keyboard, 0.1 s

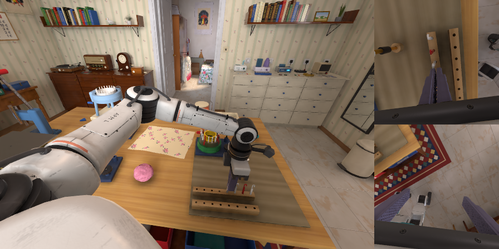R 434 189 -16, 0 100 0, 70 0 -72, 128. L 167 501 361, 0 100 0, -10 0 -99, 3. Base. Head 46 32. Camera 573, 0 52 85, 100 0 0

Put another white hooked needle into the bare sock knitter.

L> a2 r17 w1 x3
